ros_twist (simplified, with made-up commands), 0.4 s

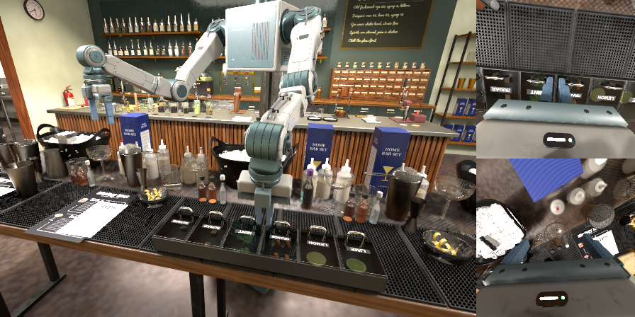R 725 -239 234, 0 0 -100, 0 100 0, 110. L 694 440 76, -20 -9 -98, -41 91 0, 12. Camera 1121 686 407, -75 -57 -35, -61 79 1

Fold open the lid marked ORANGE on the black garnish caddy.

right_twist: {linear: {x: 0.000, y: 0.000, z: 0.000}, angular: {x: 0.00, y: 0.00, z: 0.00}}
right_gripper: {position: 0.110}
left_twist: {linear: {x: -0.002, y: -0.001, z: -0.005}, angular: {x: 0.00, y: 0.00, z: 0.00}}
left_gripper: {position: 0.037}
